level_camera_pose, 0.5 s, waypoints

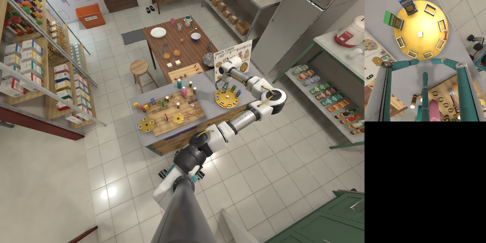R 338 891 657, 1 100 5, -70 4 -71, 40, tips 0 -27 199, 23 13 199, -23 13 199. Base. Head -50 68. Camera 1041, 0 93 37, 100 0 0
R584723414501600505430504429040t500500500i500500500m500500500 B500500500 E500500

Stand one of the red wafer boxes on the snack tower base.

R536722392501600503421502438040i499500500m501500500
